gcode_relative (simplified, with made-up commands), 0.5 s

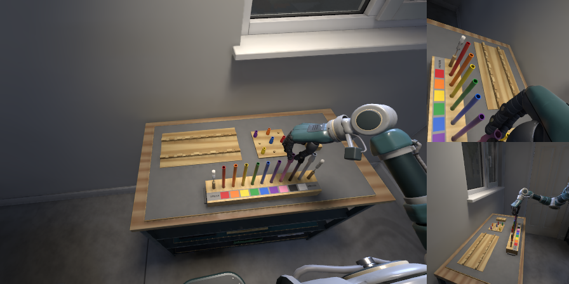R 411 -323 218, -3 5 -100, 65 76 2, 3, tips 15 37 124, 24 53 126, 6 57 125, -10 42 56, -22 42 51. Base. Head -10 52. Camera 126 -19 717, 61 -10 -79, -17 -98 0

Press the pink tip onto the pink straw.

G91 G1 X-1.0 Y0.0 Z-7.2 A-0.1 B-0.3 C0.0 S0.0
